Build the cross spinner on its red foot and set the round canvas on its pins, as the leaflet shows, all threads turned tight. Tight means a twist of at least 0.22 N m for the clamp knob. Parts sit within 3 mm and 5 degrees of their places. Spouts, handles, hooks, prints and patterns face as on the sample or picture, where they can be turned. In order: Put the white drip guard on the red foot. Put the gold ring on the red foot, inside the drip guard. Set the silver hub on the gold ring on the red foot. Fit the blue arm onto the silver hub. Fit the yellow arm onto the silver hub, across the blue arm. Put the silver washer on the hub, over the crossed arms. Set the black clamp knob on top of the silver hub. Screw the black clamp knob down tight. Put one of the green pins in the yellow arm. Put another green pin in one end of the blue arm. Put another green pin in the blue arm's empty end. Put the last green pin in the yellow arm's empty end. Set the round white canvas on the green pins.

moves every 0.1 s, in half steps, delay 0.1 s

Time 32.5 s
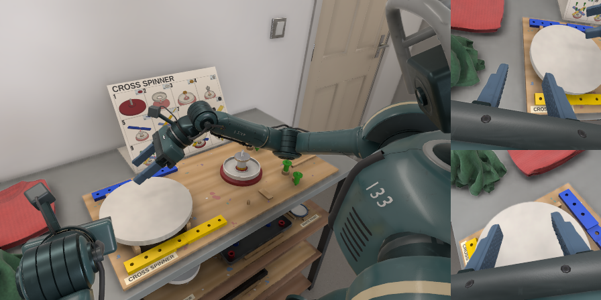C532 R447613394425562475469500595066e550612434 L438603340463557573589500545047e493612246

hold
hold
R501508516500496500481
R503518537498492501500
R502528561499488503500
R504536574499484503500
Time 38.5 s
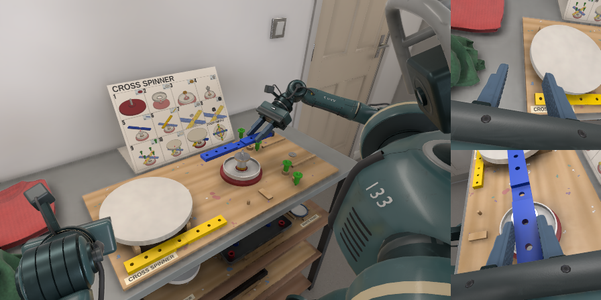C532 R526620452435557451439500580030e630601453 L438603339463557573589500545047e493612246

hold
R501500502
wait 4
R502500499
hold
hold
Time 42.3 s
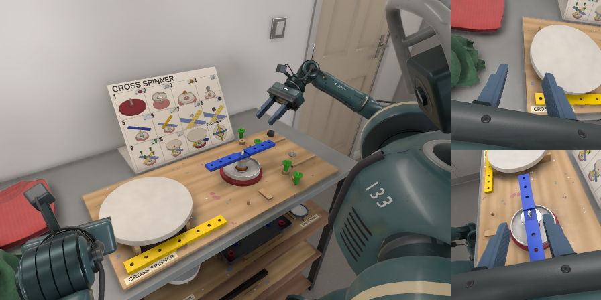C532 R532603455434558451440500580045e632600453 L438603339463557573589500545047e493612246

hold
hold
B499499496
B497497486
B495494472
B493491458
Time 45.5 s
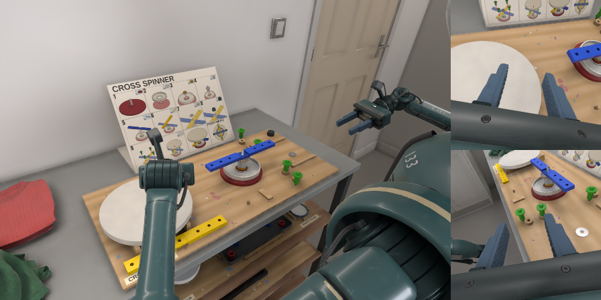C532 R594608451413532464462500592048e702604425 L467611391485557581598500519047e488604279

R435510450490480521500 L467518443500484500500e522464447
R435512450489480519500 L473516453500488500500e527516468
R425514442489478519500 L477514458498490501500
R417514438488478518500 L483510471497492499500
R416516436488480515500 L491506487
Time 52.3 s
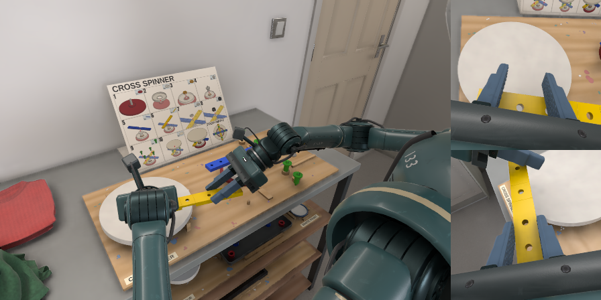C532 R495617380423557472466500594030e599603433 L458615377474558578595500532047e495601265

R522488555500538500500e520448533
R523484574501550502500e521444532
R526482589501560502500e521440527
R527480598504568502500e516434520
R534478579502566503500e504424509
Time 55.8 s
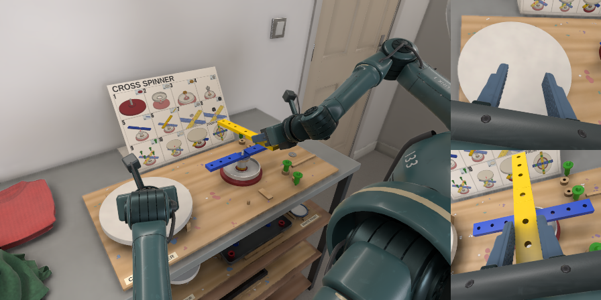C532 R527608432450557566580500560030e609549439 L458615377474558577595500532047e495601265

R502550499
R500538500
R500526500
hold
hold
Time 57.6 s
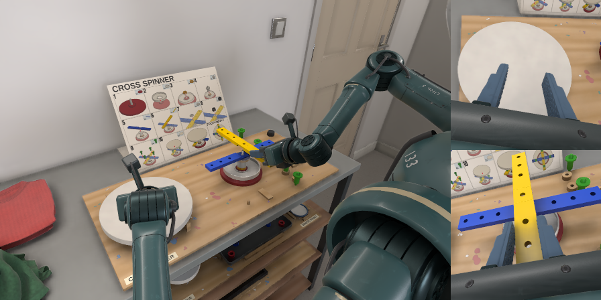C532 R526619432447548570579499561029e604556439 L458615377474558577595500532047e495601265

R500504500504500502500
hold
hold
hold
R500512500
R499526498501500502500
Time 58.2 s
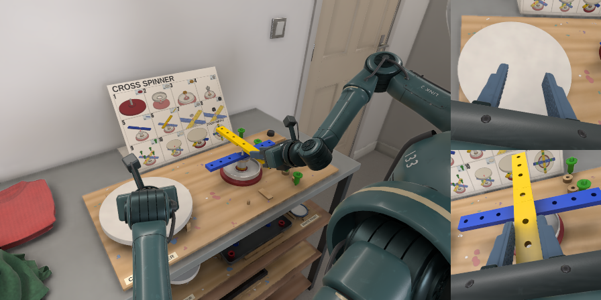C532 R526620432446546571579499561029e603557438 L458615377474558577595500532047e495601265

R499530498e487514495
R500526500
R500514500
hold
hold
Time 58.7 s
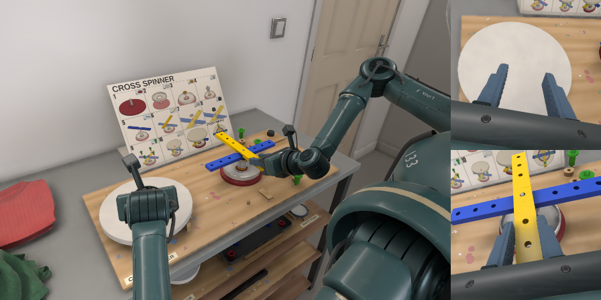C532 R526626432446545571579499561029e601560438 L458615377474558577595500532047e495601265

hold
R498502501
R498504501
R500504500
R500502500
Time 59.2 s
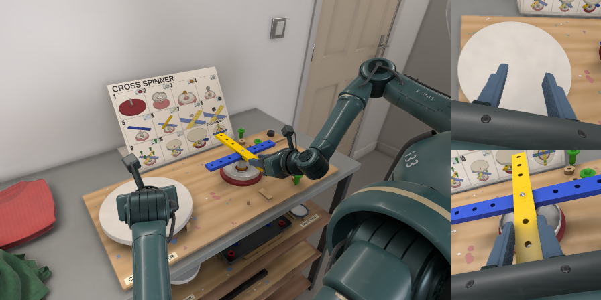C532 R526627432446545571579500561029e601561438 L458615377474558577595500532047e495601265

R500504500
R500508500
R500510500
R500512500
hold
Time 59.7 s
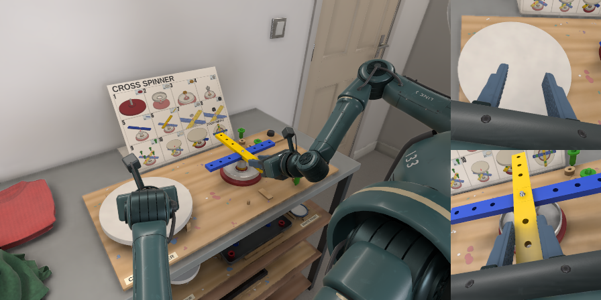C532 R526627432445543571579500561029e600562437 L458615377474558577595500532047e495601265

hold
R502502499
R502494499
R501492502
hold
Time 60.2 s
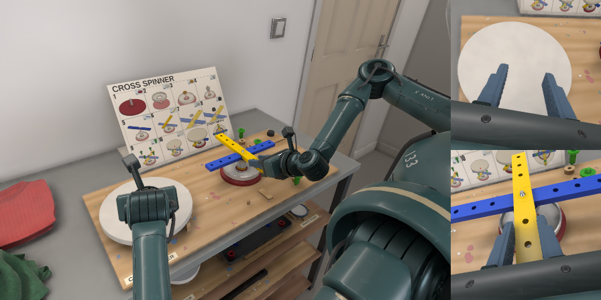C532 R526627432446545571579499561029e601562438 L458615377474558577595500532047e495601265

hold
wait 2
R499500498
hold
R500502500
R500504500
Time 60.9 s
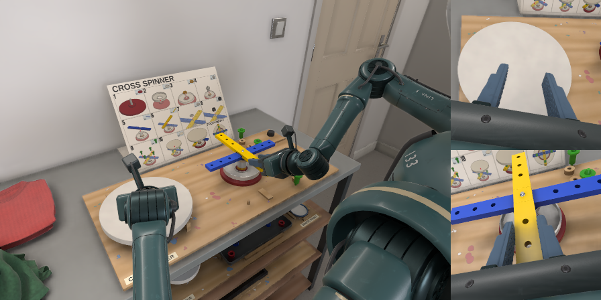C532 R526627432446545571579499561029e601561438 L458615377474558577595500532047e495601265

R500508500
R500510500
R500508500
hold
hold
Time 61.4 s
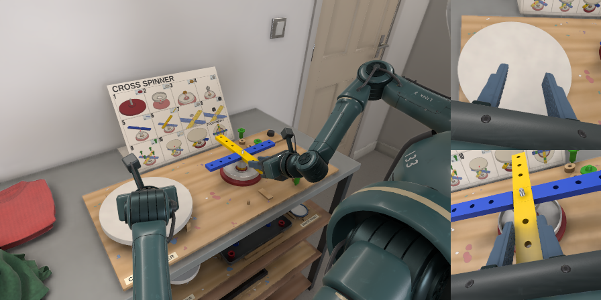C532 R526628432446545571579500561029e600563438 L458615377474558577595500532047e495601265

hold
hold
R502502499
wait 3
R500502500499500498515
hold
hold
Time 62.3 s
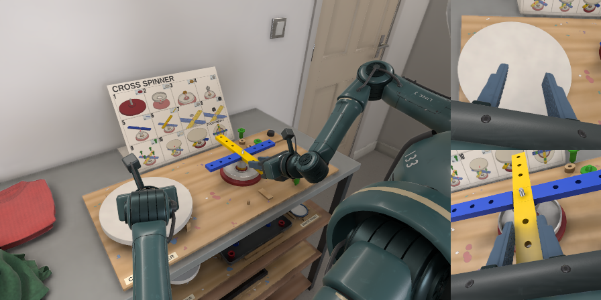C532 R526629432446545571579500561030e600563438 L458615377474558577595500532047e495601265

hold
hold
hold
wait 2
R503492498
R508476490
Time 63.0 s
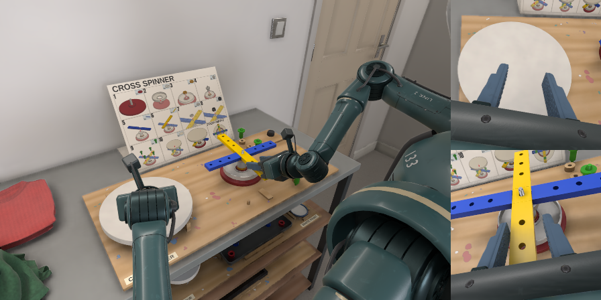C532 R526629432446546571579499561044e600563438 L458615377474558577595500532047e495601265

R515464487500498500503
R522458490e521466505
R527468501499496498500e532464512
R528484517495492496500
R532500534492488491500
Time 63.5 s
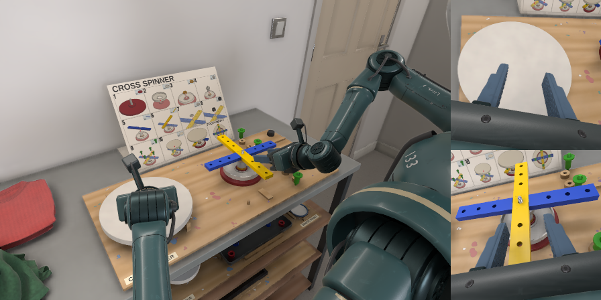C532 R531620430444547569577499563047e605556439 L458615377474558577595500532047e495601265

R541506547486486486500
R550506553482484481500e604476536
R556506554481482479500e610472527
R556504554482480481500e612478519
R559504559483480482500
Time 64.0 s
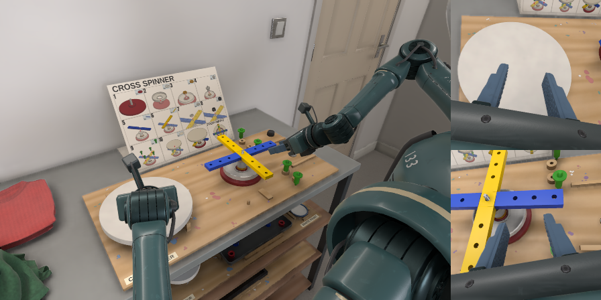C532 R544622443444564552567498574047e629551448 L458615377474558577595500532047e495601265

R563506566489478488500e624520516
R563510569497478495500e628550515
R560518568503478505500e625572507
R557528567507478514500e622580495
R551536562509480518500e604580486
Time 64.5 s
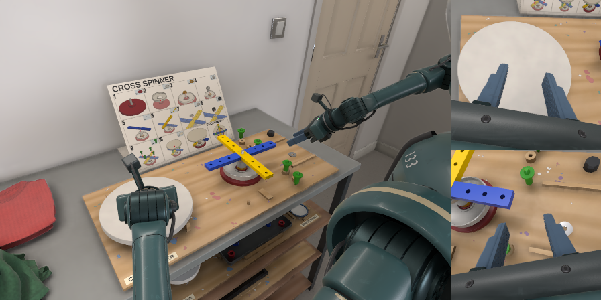C532 R561625461437569537551500586047e662559451 L458615377474558577595500532047e495601265

R544544555509484518500e577574482
R535544544508488516500e554556483
R525534529505492511500e533536488
R513520515502496506500e517520493
R504508507e503510498
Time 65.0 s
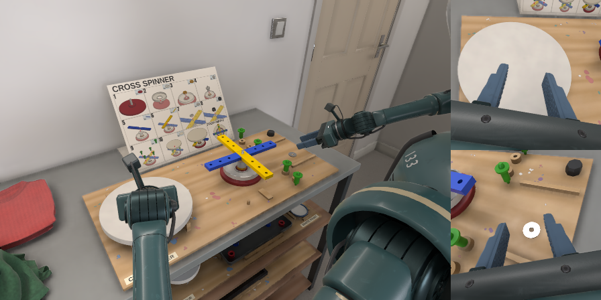C532 R571635472425557533540500592047e681575446 L458615377474558577595500532047e495601265

Re500502500
hold
hold
R494514502
R487528502e487528506 Le500502500
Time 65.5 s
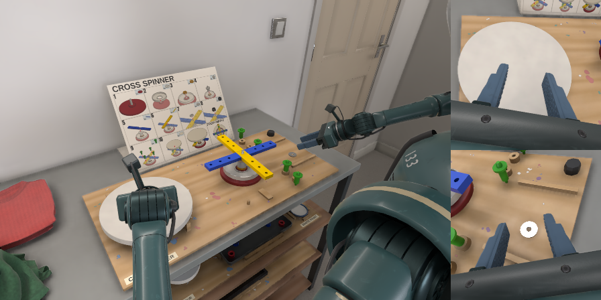C532 R571636473424557533540500592047e682576446 L458615377474558577595500532047e495601265

R482540502e481536508
R479544505e477538508
R482536505e480532506
R486526504e488524503
R494514502e494512502
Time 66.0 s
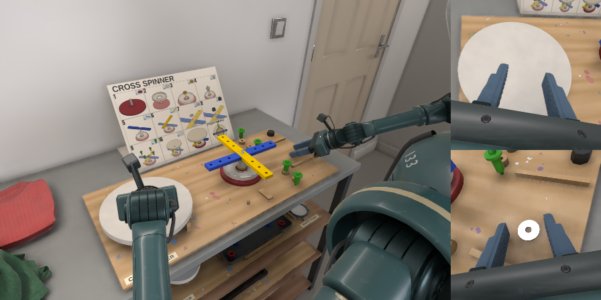C532 R566646474425557532540500592047e677584448 L458615377474558577595500532047e495601265

R498504501e500504500
hold
R501500502500500500479
hold
R500500500
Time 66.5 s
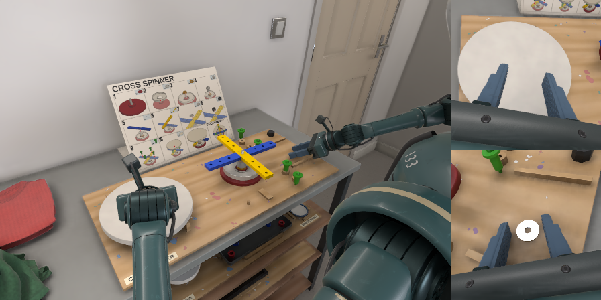C532 R566647474424557533540500592038e676586448 L458615377474558577595500532047e495601265

hold
hold
hold
R499482498500500500497
R496462498e506490498
R486440490500498500500
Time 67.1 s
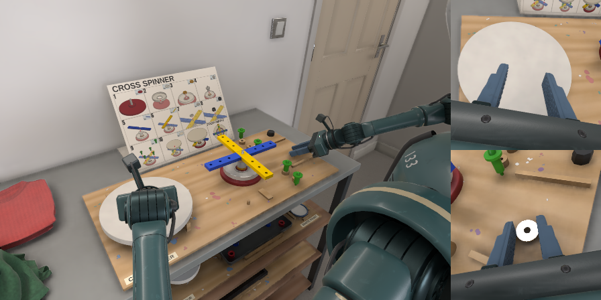C532 R566644474424557533540500592029e676585448 L458615377474558577595500532047e495601265

R471430481500494500500
R454426471500492500500
R441432463499490498500
R432440456500490500500e442466517
R424452452500488500500
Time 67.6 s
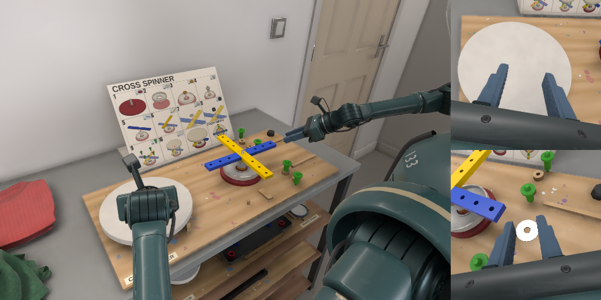C532 R554626467423557527534500594029e672578450 L458615377474558577595500532047e495601265

R419472448500488500500
R414488447500486500500
R414496447500486500500e416498508
R415498446500488500500e413496503
R419498448500488500500e417500498
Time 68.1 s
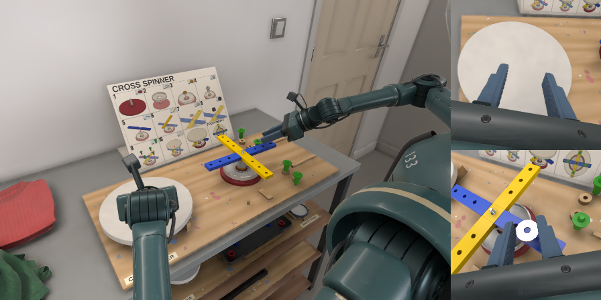C532 R532621453420557518522500598029e651575454 L458615377474558577595500532047e495601265

R425498454501488502500e426498494
R445502465501492502500
R463498477500494500500
R483500490
hold
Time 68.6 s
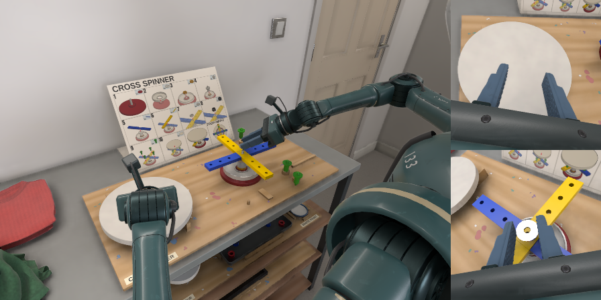C532 R516620444419557512514500599029e633574453 L458615377474558577595500532047e495601265

hold
hold
R500512500
R500526500
R500530500
R500524500
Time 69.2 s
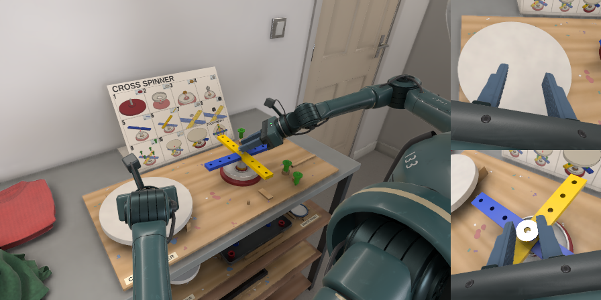C532 R516623444419557512514500599029e632576453 L458615377474558577595500532047e495601265

R500514500
hold
hold
R502500499500500500516 L507500510503508501500
L514500524504516499500
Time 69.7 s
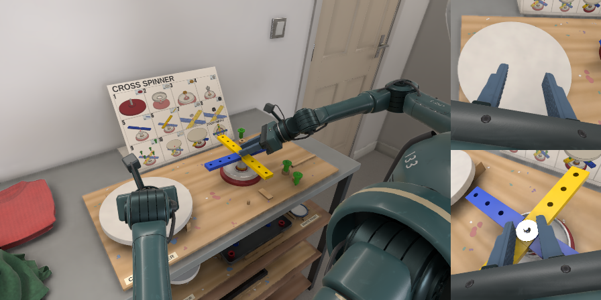C532 R516627444419557512514500599029e632579453 L458615377474558577595500532047e495601265

L523500538503526498500
R501498502 L528500546503532498500
R507484500 L531498549504536499500
R518470502 L533498553506538498500
R532462519498504497500e531456503 L537500555506538498500
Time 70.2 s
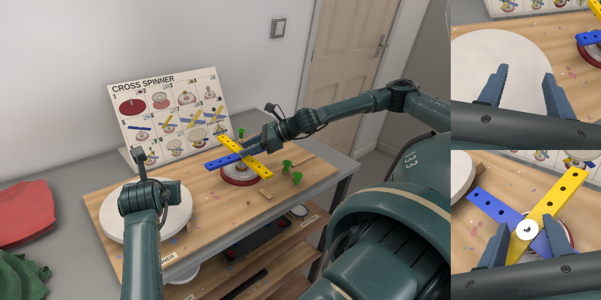C532 R517625444419557512514500599045e633578453 L464615387494555583600498508047e490598271

R543462543497508492500e540446502 L537500555506538498500
R547476567497512488500 L536498553506538498500
R547496584494514484500 L535498551506538498500
R546504594493516483500 L535500551504538499500
R548504596495516482500 L535500551504538499500
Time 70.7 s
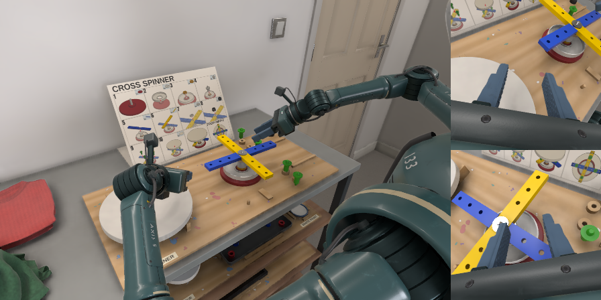C532 R528618457425564516522501597045e643568454 L474615401525551582596497473047e487612290

R548504593495514482500e516484499 L533498550506538498500
R546506594493516483500e512490499 L532500548506538498500
R545512592493516483500 L532500548506538498500
R546526590495516482500 L533500545503538498500
R545534588496516483500 L530498545503536498500
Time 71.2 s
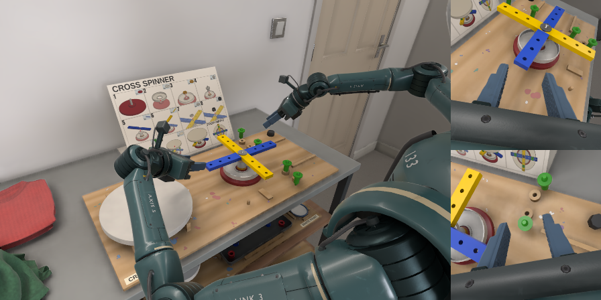C532 R541620482439576522537502593045e647566454 L483615414554546570580498440047e487615313

R541542583494514484500 L528498541504532499500
R537548576496512486500 L521500532504524499500
R533548567497512488500 L515500519503516501500
R526538550499510491500 L507500507500508500500
R517526532498506494500
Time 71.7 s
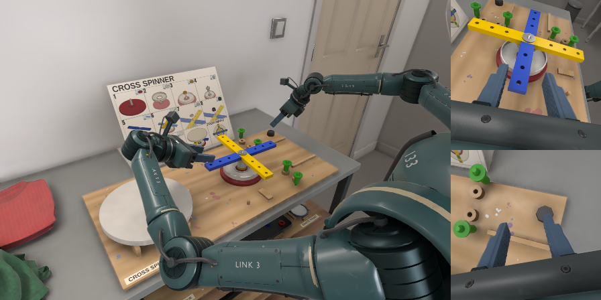C532 R552632504453585525548501588045e643572454 L490615424571544555561500421047e488612331

R508512516 L500500500500500500500
hold
R500500500
hold
R500502500
R497510502502494499500
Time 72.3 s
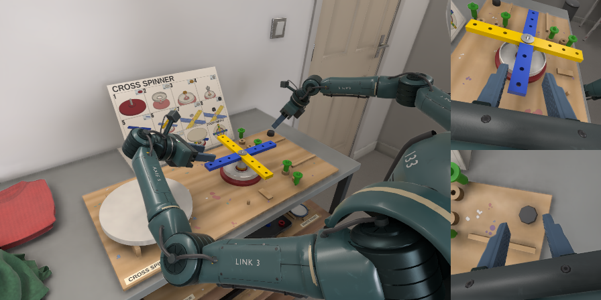C532 R555635508456586525551500586045e641574454 L490615424572544554560500420047e488611332

R492522506502486499500
R485534510500478500500
R485540513500474500500
R485540510500480500500
R484534506
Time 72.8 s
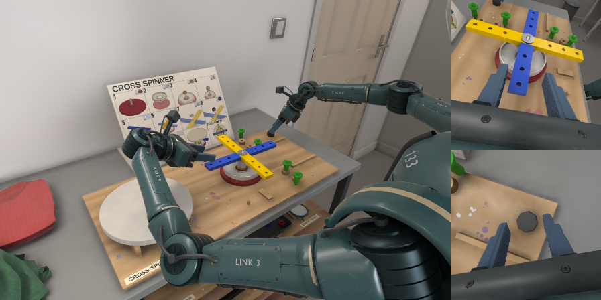C532 R552643510453587518536500593045e636580454 L490615424572544554561500420047e488611332

R489520502
hold
hold
R501498502500500500460
R501500502500500500460
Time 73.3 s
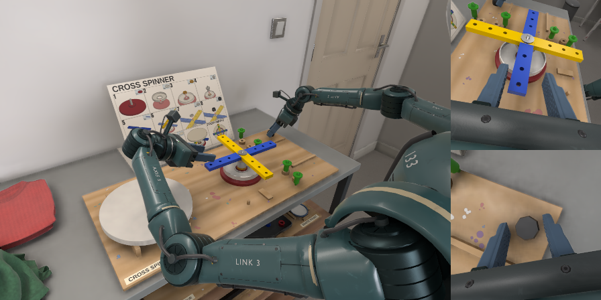C532 R550647511453587517534500594044e632584453 L490615424572544554561500420047e488611332

R500500500500500500460
hold
hold
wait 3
R500480500
R497458495
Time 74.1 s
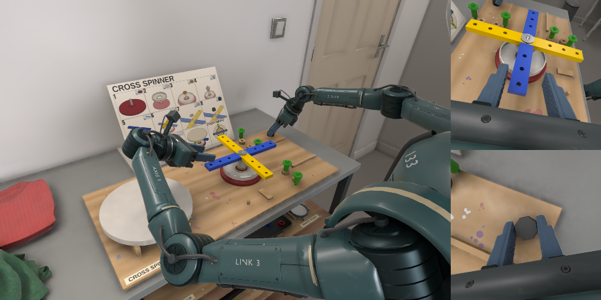C532 R550647511453587517534500594029e632584453 L490615424572544554561500420047e488611332

R490438478500498500500 L500500500
R481430457500496500500
R470428438500494500500
R465434427500492500500e504448499
R461446417500492500500e501456497
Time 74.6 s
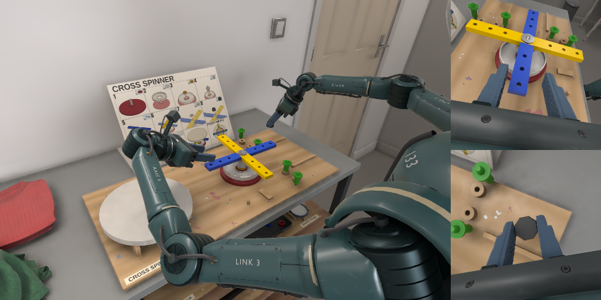C532 R546631503452586516532499595029e636575454 L490615424572544554561500420047e488611332

R458456413500492500500e497466495
R455470408500492500500e484470494
R454482406499492498500
R452494404497492499500
R452498404498492501500
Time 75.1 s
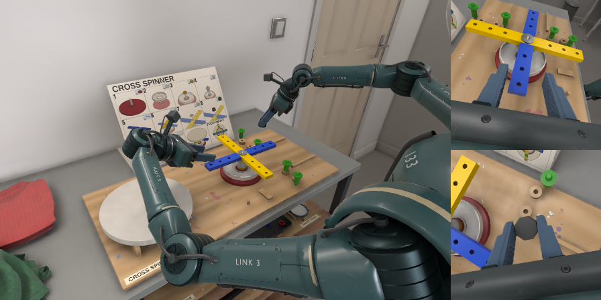C532 R534620479452587513525499597029e633565452 L490615424572544554561500420047e488611332

R452500404500492500500
R452500404500490500500
R455502408500490500500
R460500416500492500500
R469500436
